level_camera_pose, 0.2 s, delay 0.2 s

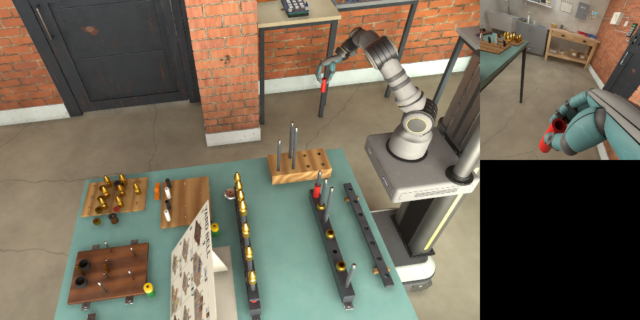R 313 918 1304, -14 87 -47, -96 -1 27, 13, tips 13 27 104, 20 51 105, 5 54 106. Base. Camera 1070, -4 73 68, 100 5 0
R578730576486587453404499527013t500500500i500500500m500500500 B500500500

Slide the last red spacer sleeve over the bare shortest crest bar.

R576720549493587452401499513000t500509497i499496499m500494498
